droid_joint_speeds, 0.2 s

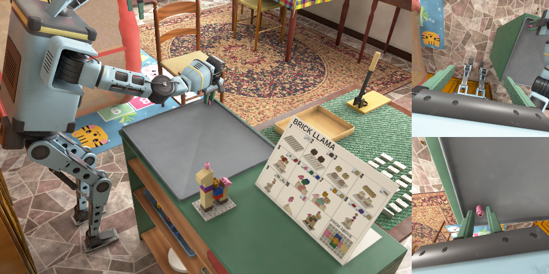R joints 85 22 -46 48 60 -92 96, 641 -263 26, -3 19 -98, -99 -16 0, 27. L joints 133 11 -69 85 109 -115 82, 431 17 417, 0 0 -100, 0 -100 0, 110. Torso joints 432. Base. Camera -220 -1573 1036, 43 66 -62, 84 -54 0

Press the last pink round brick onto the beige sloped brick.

[0.00, 0.00, 0.00, -0.01, 0.00, 0.01, 0.00, 1.00, 0.00, 0.00, 0.00, 0.00, 0.00, 0.00, 0.00, 0.00, 0.000, 0.000, 0.000, 0.00]
